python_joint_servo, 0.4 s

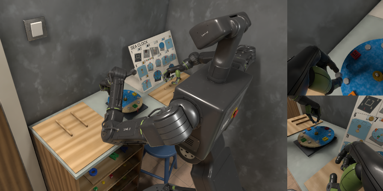R joints -6 86 -19 97 147 -47 -42, 375 -345 95, -20 61 -77, 91 40 9, 13, tips 17 27 107, 17 67 108, 6 43 74, -10 40 66, -21 39 60. L joints 46 2 -46 85 15 -83 33, 555 -33 81, -1 0 -100, -97 26 1, 4, tips 15 -33 124, 16 -59 125, 7 -45 63, -10 -43 56, -22 -41 51. Torso joints 445. Base. Camera -164 679 864, 45 -65 -61, -77 -63 9
right.servo_j([-0.107, 1.493, -0.327, 1.685, 2.570, -0.818, -0.738])
right.gripper.move(0.013)
right.move_thumb(0.017, 0.027, 0.107)
right.move_index(0.017, 0.067, 0.108)
right.move_middle(0.006, 0.043, 0.074)
right.move_ring(-0.010, 0.040, 0.066)
right.move_little(-0.021, 0.039, 0.060)
left.servo_j([0.800, 0.041, -0.802, 1.478, 0.270, -1.457, 0.577])
left.gripper.move(0.004)
left.move_thumb(0.015, -0.033, 0.124)
left.move_index(0.016, -0.059, 0.125)
left.move_middle(0.007, -0.045, 0.063)
left.move_ring(-0.010, -0.043, 0.056)
left.move_little(-0.022, -0.041, 0.051)
torso.move(0.445)
base.move(0.000, 0.000, 0.000)

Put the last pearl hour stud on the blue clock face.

right.servo_j([-0.111, 1.500, -0.326, 1.690, 2.576, -0.814, -0.739])
right.gripper.move(0.014)
right.move_index(0.018, 0.067, 0.108)
right.move_middle(0.006, 0.044, 0.074)
left.servo_j([0.856, -0.010, -0.891, 1.320, 0.280, -1.347, 0.642])
left.gripper.move(0.000)
left.move_thumb(0.018, -0.045, 0.121)
left.move_index(0.018, -0.048, 0.121)
left.move_little(-0.021, -0.041, 0.051)
torso.move(0.444)
